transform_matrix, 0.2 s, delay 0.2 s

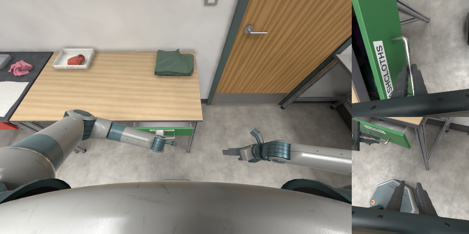R 341 -276 860, 26 41 -87, 33 -89 -32, 30. L 480 92 704, 46 1 -89, -89 -1 -46, 12. Base. Head 0 60. Camera 120 -2 1610, 50 0 -87, 0 -100 0
right matrix: 0.906 0.334 0.259 0.341 0.208 -0.886 0.414 -0.276 0.368 -0.321 -0.873 0.860; gripper: 0.030
left matrix: 0.012 -0.887 0.461 0.480 -1.000 -0.008 0.010 0.092 -0.005 -0.461 -0.887 0.704; gripper: 0.012
base: 0.000 0.000 0.000
head: 0.001 1.045

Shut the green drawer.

right matrix: 0.906 0.334 0.259 0.342 0.208 -0.886 0.413 -0.276 0.367 -0.321 -0.873 0.860
left matrix: 0.010 -0.884 0.468 0.505 -1.000 -0.006 0.008 0.092 -0.004 -0.468 -0.884 0.704; gripper: 0.006
